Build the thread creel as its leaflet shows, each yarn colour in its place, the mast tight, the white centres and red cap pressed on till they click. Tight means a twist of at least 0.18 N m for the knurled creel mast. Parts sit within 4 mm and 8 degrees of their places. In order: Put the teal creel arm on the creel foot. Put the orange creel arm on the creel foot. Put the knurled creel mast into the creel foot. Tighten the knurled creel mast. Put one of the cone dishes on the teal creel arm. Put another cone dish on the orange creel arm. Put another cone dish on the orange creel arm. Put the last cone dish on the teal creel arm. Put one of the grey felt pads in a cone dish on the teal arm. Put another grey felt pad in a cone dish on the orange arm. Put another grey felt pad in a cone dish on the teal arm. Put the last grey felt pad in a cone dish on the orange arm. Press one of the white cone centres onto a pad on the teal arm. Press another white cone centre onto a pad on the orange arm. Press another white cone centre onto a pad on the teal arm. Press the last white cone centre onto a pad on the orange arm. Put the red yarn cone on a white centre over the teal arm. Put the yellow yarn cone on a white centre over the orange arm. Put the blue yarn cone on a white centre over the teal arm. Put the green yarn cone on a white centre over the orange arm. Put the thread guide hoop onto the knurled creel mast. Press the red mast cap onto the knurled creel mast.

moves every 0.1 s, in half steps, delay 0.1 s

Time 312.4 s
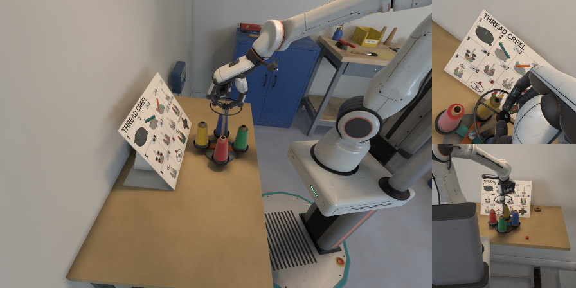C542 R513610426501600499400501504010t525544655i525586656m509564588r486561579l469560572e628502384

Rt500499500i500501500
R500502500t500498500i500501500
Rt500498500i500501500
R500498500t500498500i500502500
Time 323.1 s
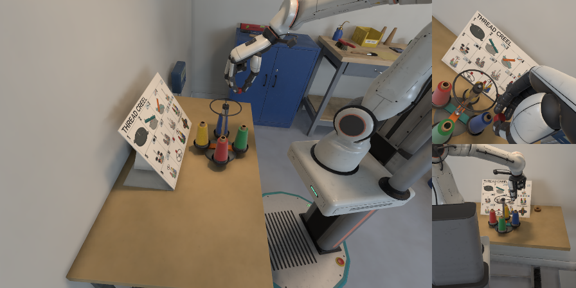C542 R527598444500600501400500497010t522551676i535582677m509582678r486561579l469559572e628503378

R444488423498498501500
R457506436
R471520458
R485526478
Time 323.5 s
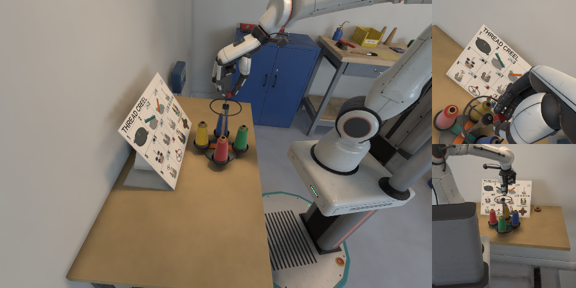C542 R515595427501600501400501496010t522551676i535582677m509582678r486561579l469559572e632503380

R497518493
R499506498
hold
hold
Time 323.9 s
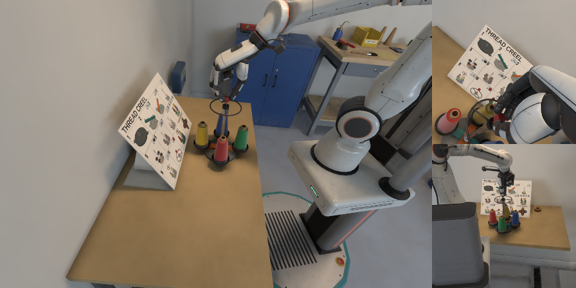C542 R513598425500600500400500496010t522551676i535582677m509582678r486561579l469559572e631503381

R503502501
R503504501
R503508501502498499500
R503510501
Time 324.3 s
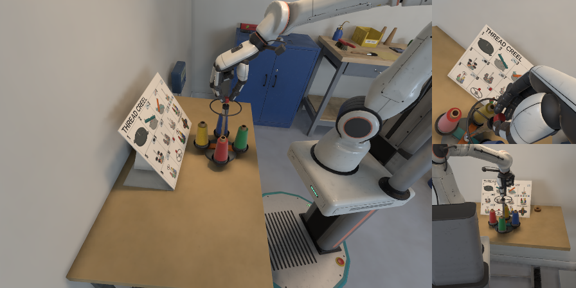C542 R514598425500600500400500496010t522551676i535582677m509582678r486561579l469559572e631503381

R502508499
R500506500
R500506500
R500508500
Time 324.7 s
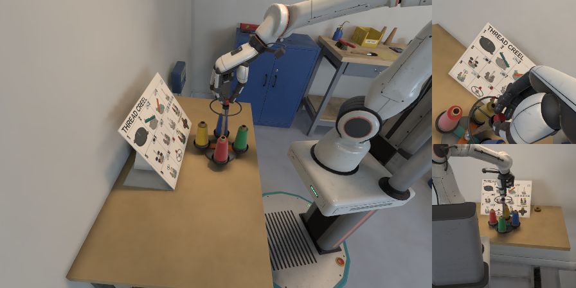C542 R514600425500600501400500495010t522551676i535582677m509582678r486561580l469559572e631503381

R500506500
R500504500t502527490i496486495m499484492
hold
hold
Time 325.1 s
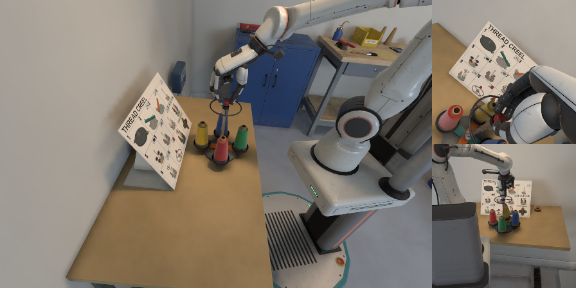C542 R514602425500600501400500495010t522551676i534583678m509582678r486561580l469559572e630503382

hold
R500508500
R500516500
R502520499
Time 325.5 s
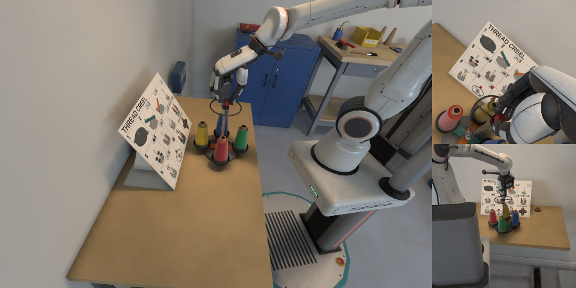C542 R514602425500600501400500495010t522550676i533582678m508582677r486561580l469559572e630502382

R500522500
Rt503529489i498487495m500487494
hold
R502512499
R502502499
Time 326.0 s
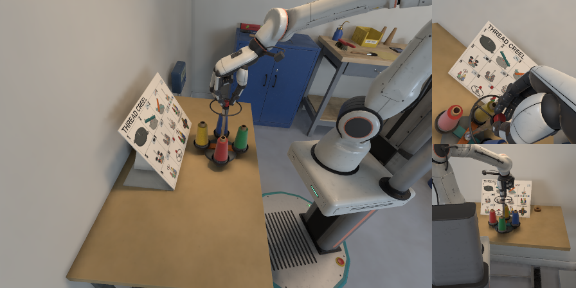C542 R514602425499600501400499495010t522550676i534581677m509581677r486561579l469559572e630502382

R502498499499500498500
R500494500
R500494500
hold
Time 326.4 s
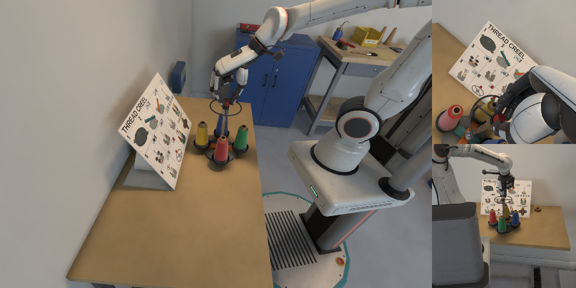C542 R514602425500600500400500495010t522550676i534582677m509582677r486561580l469559572e630503382

hold
Rt501515496i499493498m499493497
Rt500501500i500499500m500499500
R500498500t500499500i500501500m500501500
Rt500499500i500502500m500502500
Rt500499499i500502499m500502499
R502498499t500498499i500503499m500503499
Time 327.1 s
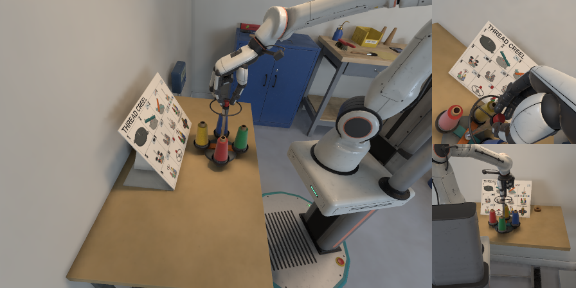C542 R514602425500600500400500495015t522547677i534584678m509584678r486561580l469559572e630502382

R502496499t500492499i500509500m500510499r500500504l501498504
R500492500t499487500i499514501m500514500r500498505l500498504
R500482500t499486501i499514501m500514501r500497510l501498508
R503472501l501498506
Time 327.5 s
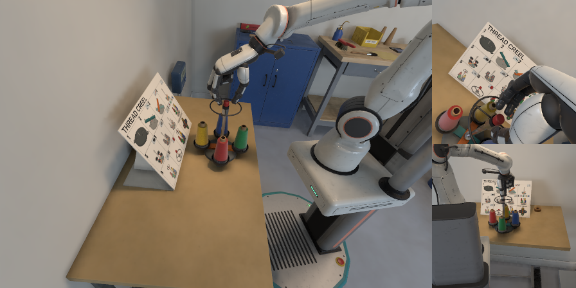C542 R514601425500600500400500495032t522540676i534593677m509594677r486560583l469558575e631503381

R510464511r500500505l500500504
R517462527t500499500r500500503l500500502
R532460549r500500503l500500503
R542460566
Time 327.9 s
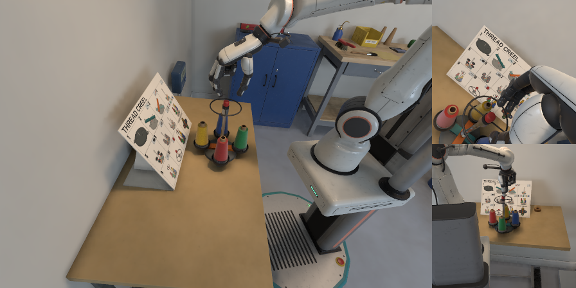C542 R516594428500600501400500495050t521531677i533602678m509602678r486558591l469556582e633503379

R544464570r500499502
R537468564
R529478548l501499501
R520486533499500498500
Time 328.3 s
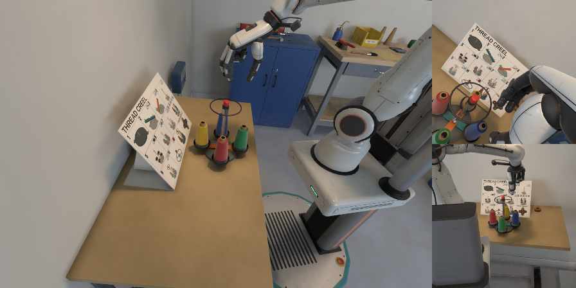C542 R526585443499600500400499495049t521531677i533602678m509602678r486557594l469556584e630503376

R510494517
hold
hold
hold
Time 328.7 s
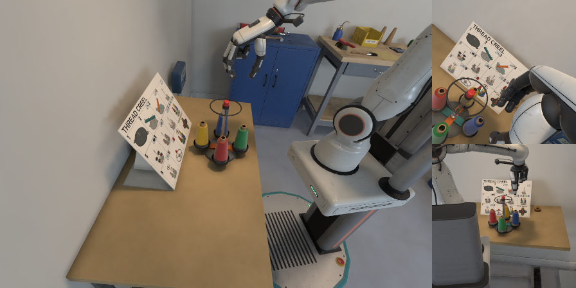C542 R528584447499600500400499495049t521531677i533602678m509602678r486557594l470555585e628503377

hold
hold
hold
hold
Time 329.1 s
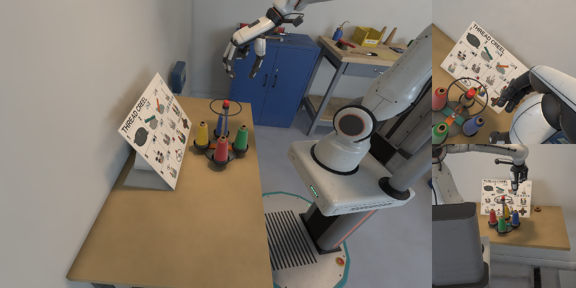C542 R528584446500600500400500495049t521531677i533602678m509602678r486557594l470555585e628503377

hold
hold
hold
hold
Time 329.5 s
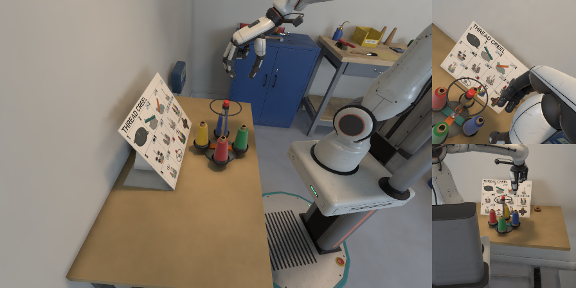C542 R528584446500600500400500495049t521531677i533602678m509602678r486557594l470555585e628503377

done
